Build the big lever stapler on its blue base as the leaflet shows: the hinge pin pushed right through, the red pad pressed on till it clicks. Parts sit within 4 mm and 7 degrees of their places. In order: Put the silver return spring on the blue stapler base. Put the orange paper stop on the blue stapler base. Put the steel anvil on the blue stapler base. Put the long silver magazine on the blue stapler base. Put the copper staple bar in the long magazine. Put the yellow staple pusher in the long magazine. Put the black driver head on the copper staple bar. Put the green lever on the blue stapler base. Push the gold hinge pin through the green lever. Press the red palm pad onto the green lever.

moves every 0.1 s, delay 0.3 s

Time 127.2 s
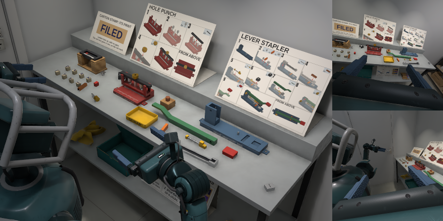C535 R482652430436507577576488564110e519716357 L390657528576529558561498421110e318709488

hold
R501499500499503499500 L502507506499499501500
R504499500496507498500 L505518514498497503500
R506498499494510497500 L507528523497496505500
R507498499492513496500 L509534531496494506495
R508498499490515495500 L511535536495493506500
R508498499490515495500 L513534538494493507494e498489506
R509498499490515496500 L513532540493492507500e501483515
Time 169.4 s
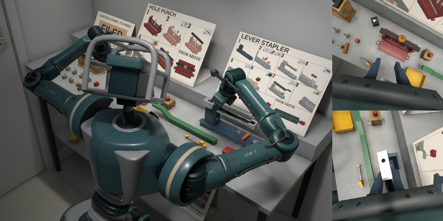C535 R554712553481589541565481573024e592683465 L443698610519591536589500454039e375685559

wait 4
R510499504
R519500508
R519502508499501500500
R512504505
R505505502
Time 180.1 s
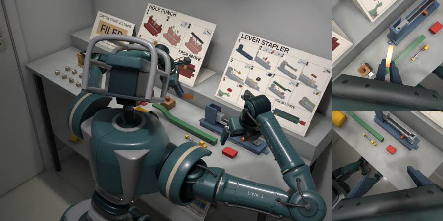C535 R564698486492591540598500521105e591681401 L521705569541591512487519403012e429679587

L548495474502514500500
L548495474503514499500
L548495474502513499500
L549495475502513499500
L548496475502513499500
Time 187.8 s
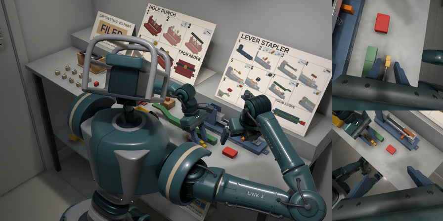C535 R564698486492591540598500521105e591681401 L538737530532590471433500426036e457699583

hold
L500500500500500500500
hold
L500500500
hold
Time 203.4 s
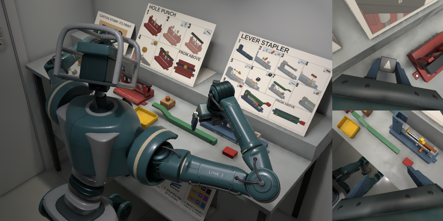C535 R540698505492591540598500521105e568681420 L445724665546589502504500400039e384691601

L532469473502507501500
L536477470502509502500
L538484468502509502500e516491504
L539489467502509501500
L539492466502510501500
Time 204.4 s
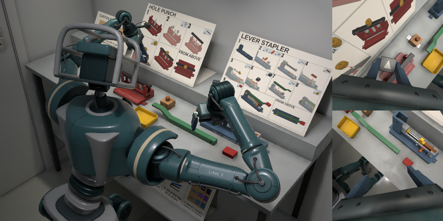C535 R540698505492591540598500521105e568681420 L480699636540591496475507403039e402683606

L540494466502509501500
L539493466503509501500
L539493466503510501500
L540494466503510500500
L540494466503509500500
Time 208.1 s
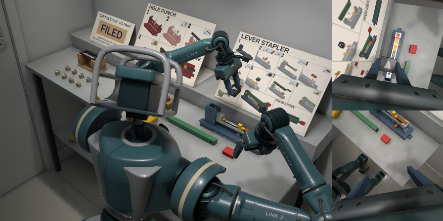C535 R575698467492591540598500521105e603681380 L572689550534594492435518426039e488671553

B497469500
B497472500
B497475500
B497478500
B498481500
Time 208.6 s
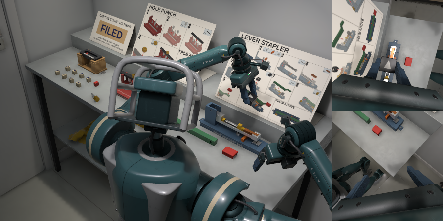C535 R587698453492591540598500521105e615681367 L585689536534594492435518426039e500671540

B498485500
B499489500
B499492500
hold
hold
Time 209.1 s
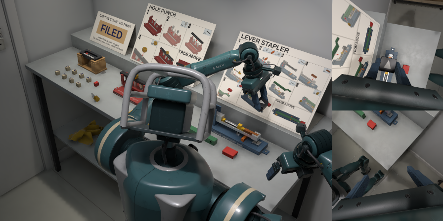C535 R594698445492591540598500521105e622681360 L591689529534594492435518426039e506671533

hold
hold
hold
L500513501
L499527502
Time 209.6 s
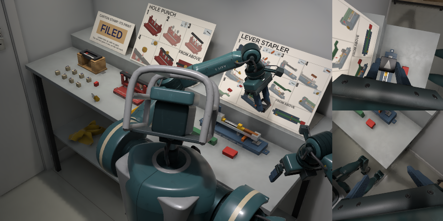C535 R595698444492591540598500521105e622681360 L592689528534594492435518426039e506671532

L499540502
L499545502
L499544502
L499538502
L500528501
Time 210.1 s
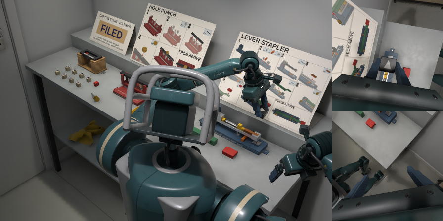C535 R595698444492591540598500521105e622681360 L592702528534594493435518426039e503680536

L500518501
L500508500
hold
hold
hold
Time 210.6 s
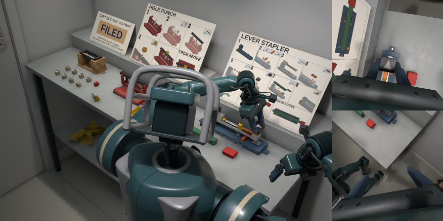C535 R595698444492591540598500521105e622681360 L592718529534594493435518426039e501687537

hold
L500503498500500501500
L500507496501500501500
L500508497
L500507499
L500505502
L500503503499500500500
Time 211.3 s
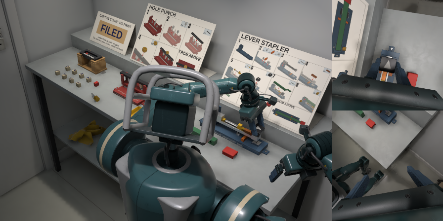C535 R595698444492591540598500521105e622681360 L592720528533594493435517426039e502688537

L500502504493501500500
L501504503487502500500
L500506503484501500500
L500507501485500499500
L499507500491500499500
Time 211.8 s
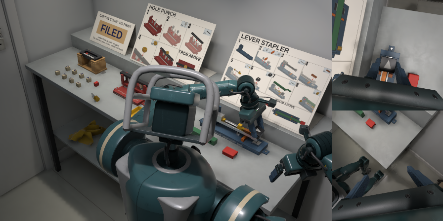C535 R595698444492591540598500521105e622681360 L592722529533594489434515426039e501689537

L499504498496501500500
L499501498
hold
hold
hold
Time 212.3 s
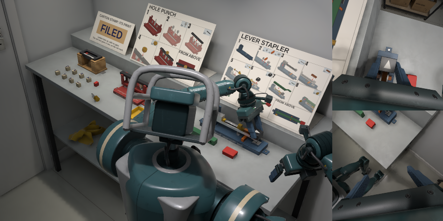C535 R595698444492591540598500521105e622681360 L592725529533589469433500426039e501694537

hold
L500499500
L500499500500500500511
hold
hold
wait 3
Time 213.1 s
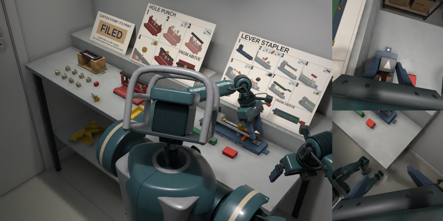C535 R595698444492591540598500521105e622681360 L592725529533589469433499426050e501694537

L499487500
L495475501
L481472506
L466478511501500501500
L457485515
L454491515
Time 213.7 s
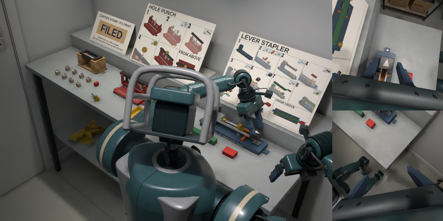C535 R595698444492591540598500521105e622681360 L588717530533589470433500426050e499690538

L452494515500499501500
L452495515
L453495515500500501500
L453496515
L455501514501500501500
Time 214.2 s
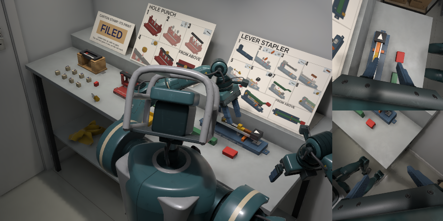C535 R595698444492591540598500521105e622681359 L566711537533590471434500425050e482690544

L459508513
L468517510500500501500
L476525507
L486529505500500501500
L492528503
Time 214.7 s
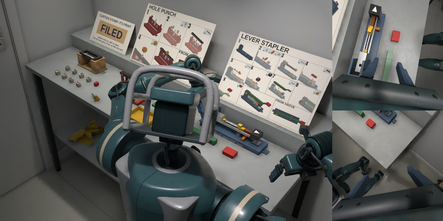C535 R595698444492591540598500521105e622681359 L541714544532590472434501425050e456693545

L497523501
L499517500
L500509500
hold
hold
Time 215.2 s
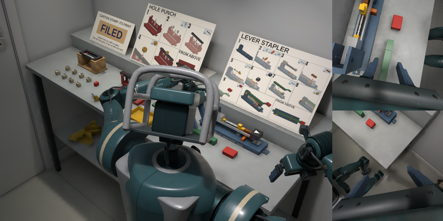C535 R595698444492591540598500521105e622681360 L537727545532591472434500425050e450697543

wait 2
L501509500
L501518500
L501522500
L500520500
L500516500
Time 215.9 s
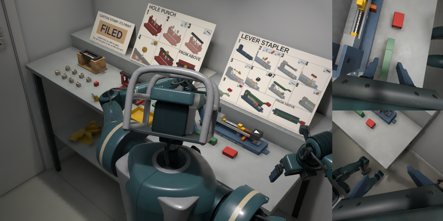C535 R595698444492591540598500521105e622681360 L537731545532591472434500425050e449699543

L500511500
L500506500
hold
hold
L500500500500500500460
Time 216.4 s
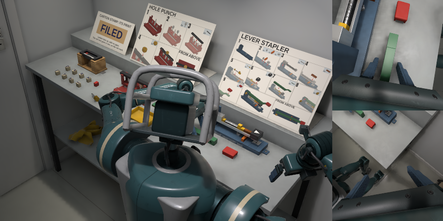C535 R595698444492591540598500521105e622681360 L537739545532591472434500425050e449701542

L500500500500500500460
L500500500500500500460
L500500500500500500465
hold
hold
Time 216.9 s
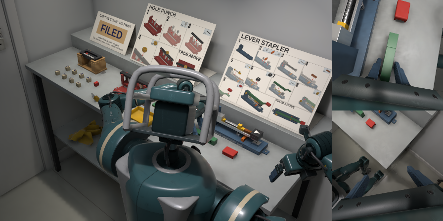C535 R595698444492591540598500521105e622681360 L537739545532591473434500425026e449701542

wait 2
L500485500
L500469500500499500500
L502455501500497500500
L502450501500494501500
L504451502500489501500e508479504
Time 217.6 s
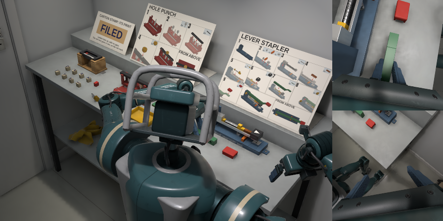C535 R595698444492591540598500521105e622681360 L537735546532591472434500425024e449700543

L505458502500485501500
L506469502499483501500
L506478502499482500500
L505487502499482500500
L505491502500483501500
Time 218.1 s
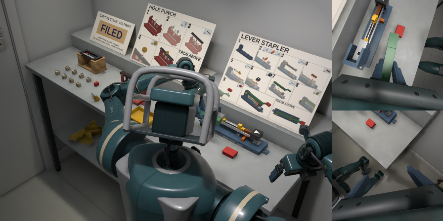C535 R595698444492591540598500521105e622682360 L539711546536591478450499413023e453691544

L506494502500483501500
L506495502499483501500
L505498502499483501500
L505499502499483501500
L506499502499483500500
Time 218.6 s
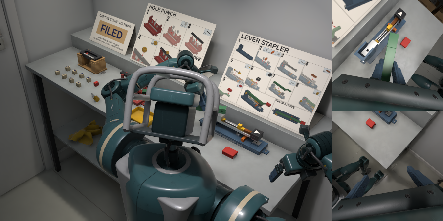C535 R595698444492591540598500521105e622682360 L542706547541591489481497402023e453688545

L506499501499483500500
L505500501499483501500
L505499502499483501500
L505499502499482500500
L506499502499482500500
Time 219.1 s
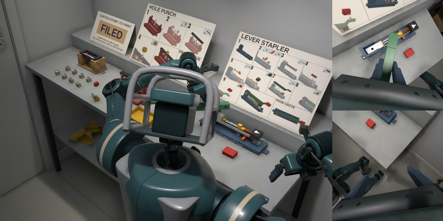C535 R595698444492591540598500521105e622682360 L545705548543590500511495401023e454688545

L506500502499483500500
L505500502499483500500
L505499501499483500500
L506499501499483500500
L506499502499482500500
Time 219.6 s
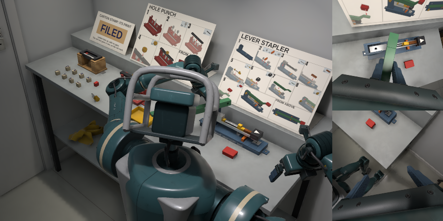C535 R595698444492591540598500521105e622682360 L549706550540590513546493412023e459686545

L505500502499482500500
L505499501499483499500
L505499501499483499500e510494500
L505499502498483499500
L506499502498483499500
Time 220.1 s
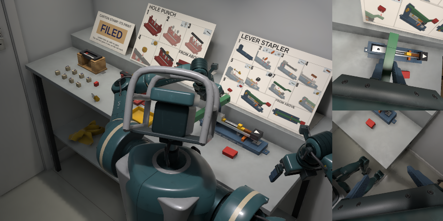C535 R595698444492591540598500521105e622682360 L552706551535590524570491430023e464685545

L506500501499483500500
L506500501499482500500
L505499501499482499500
L505499502499483499500
L506499502499483499500
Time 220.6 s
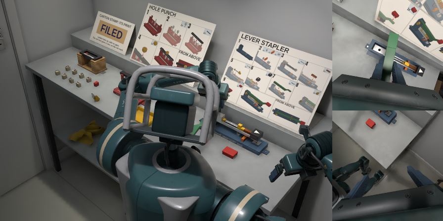C535 R595698444492591540598500521105e622681360 L555706552526590534591489459023e472683545

L506500502500483499500
L506500501500483499500e513492497
L506499501499483499500e512485496
L506499501499483499500e513483495
L505499501499483499500e511485495
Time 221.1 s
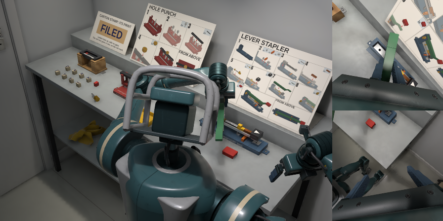C535 R595698444492591540598500521105e622681360 L558706553516590541599487491023e481680544

L505499502500483498500e513485494
L506499502500482498500e513485493
L506500501500482499500e515485492
L506499501500483499500e514487492
L505499502500483499500e514486491
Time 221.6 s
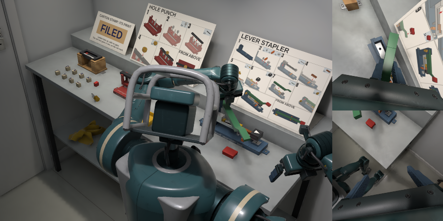C535 R595698444492591540598500521105e622681360 L561706554503589545596484524023e488672541

L505500502499483499500e515486490
L506499501500483498500e516486489
L506499501500483498500e516489489
L506500502500484499500
L505501502500486499500
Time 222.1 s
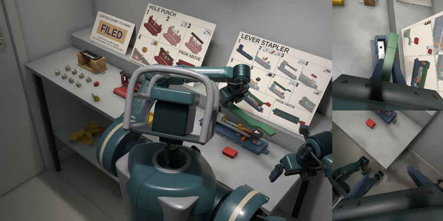C535 R595698444492591540598500521105e622681360 L564707556489589544582483554023e497664536

L503507501500491499500
L501510500500496499500
L500508500
L500502499500500499500
hold
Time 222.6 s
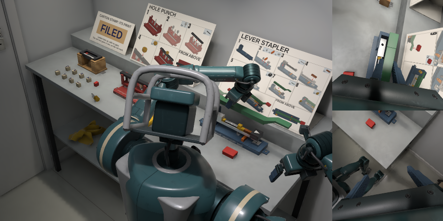C535 R595698444492591540598500521105e622681360 L567709556480589541566482573023e503665533

hold
hold
L496499496
L492499493500499499500e492493502
L492501493e493491501
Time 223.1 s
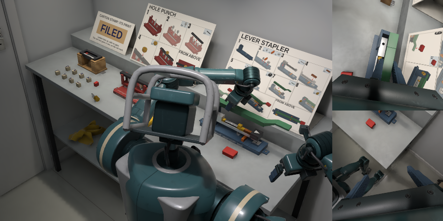C535 R595698444492591540598500521105e622681360 L567710556480589541566481573023e503665533

L495503496e496495501
L499505498e499497500
L499505499e500501501
L499503498499500499500e498502502
L499501498498500500500
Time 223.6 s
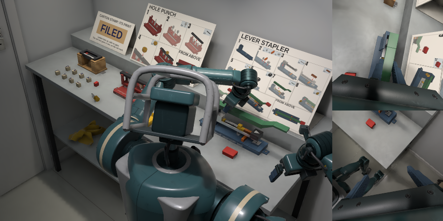C535 R595698444492591540598500521105e622681360 L564712554480589541565480573023e500663533

L499501499495500503500
L500502499492500506500
L501504500491499508500e515502492
L501505500491499508500e517500490
L500508501494500505500e511501494
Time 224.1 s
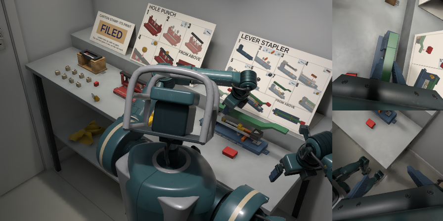C535 R595698444492591540598500521105e622681360 L563713554478590537566486574023e502664533

L498512502
L498511502
L499508501
L500504500
hold
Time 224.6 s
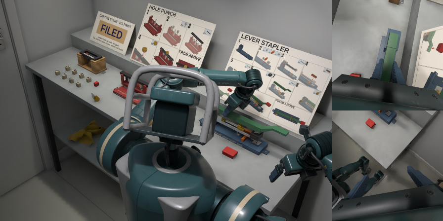C535 R595698444492591540598500521105e622681360 L563718554469591528566500575023e506666531

hold
hold
hold
L500499500
L500499500500500500510
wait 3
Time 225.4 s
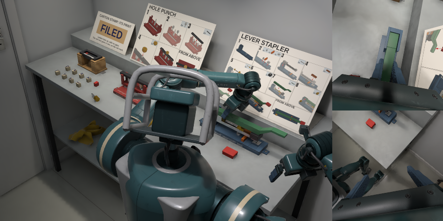C535 R595698444492591540598500521105e622681360 L563720554469591527566500575023e506666531

hold
hold
L499486500
L496472502
L484467507500501500500e484474499
L469472513500501500503e470471504
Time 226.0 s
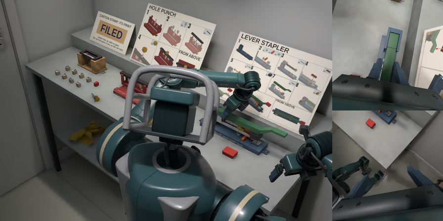C535 R595698444492591540598500521105e622681360 L563718554469591527566500575033e505665531

L458485517500502500500e458481512
L453499519500502501500
L452506520500502501500
L452507520500502500503
L452506520500502500500
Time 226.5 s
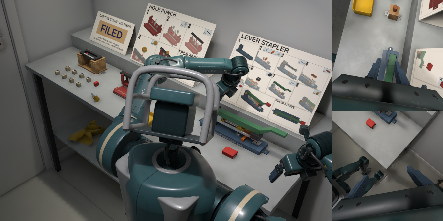C535 R595698444492591540598500521105e622681359 L546707561470591529569500573036e488655535

L452507520500502501500
L452507520500502501500
L452507519500502501500
L451506519500502501500e456509498
L452506519501502501504e457509495
